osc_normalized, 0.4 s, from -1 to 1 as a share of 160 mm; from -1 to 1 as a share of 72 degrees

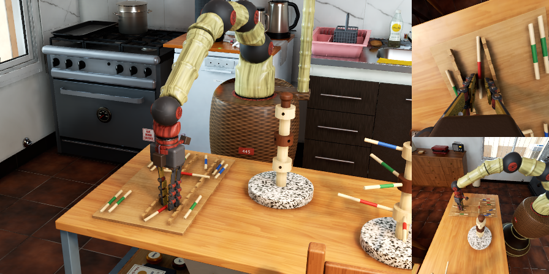R 783 -136 30, 0 0 -100, -36 -93 0, 22. Base. Camera 2093 287 795, -90 -21 -38, -23 97 0

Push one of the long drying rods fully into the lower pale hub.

[0.003, 0.002, 0.000, 0.002, 0.000, 0.000, 1.00, 0.000, 0.000, 0.000]
